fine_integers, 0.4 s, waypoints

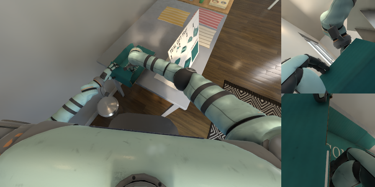R 509 113 813, -20 -12 -97, 83 50 -23, 0, tips 10 32 104, 18 37 104, 3 40 104. L 443 212 884, 65 -33 -68, -61 31 -73, 69, tips 13 1 105, 17 -80 105, 3 -82 105. Base. Head 6 63. Camera 89 8 1400, 39 4 -92, 10 -100 -1
50857,11279,81282,-14778,-26236,3076,0,1041,3199,10362,1846,3730,10374,317,3959,10378,44298,21193,88390,-13316,21724,-9424,6916,1295,65,10465,1728,-7993,10538,325,-8229,10531,0,0,0,991,10996

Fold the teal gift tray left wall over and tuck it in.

50658,11259,80482,-14835,-26150,3029,40,1073,3610,10228,1949,4250,10498,309,4010,10420,44935,20854,87590,-14049,22835,-7937,4981,1301,-1639,10516,1727,-6941,10637,321,-7660,10516,5,-9,-7,977,10929
